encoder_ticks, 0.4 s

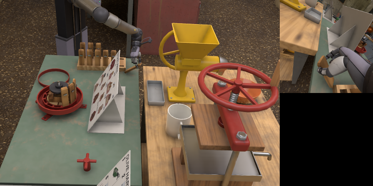R joints 87 26 58 87 -124 -85 166, 545 -158 88, 31 0 -95, 6 -100 2, 18, tips 13 18 104, 13 61 105, 5 37 59, -8 35 52. Torso joints 828. Base. Camera 1346 -1772 1225, -35 72 -60, 88 47 6
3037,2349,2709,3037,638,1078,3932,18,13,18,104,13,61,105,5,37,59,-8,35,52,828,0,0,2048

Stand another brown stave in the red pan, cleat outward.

3091,2404,2737,3140,735,997,3867,4,13,21,104,13,57,105,5,37,59,-8,35,52,825,0,0,2048
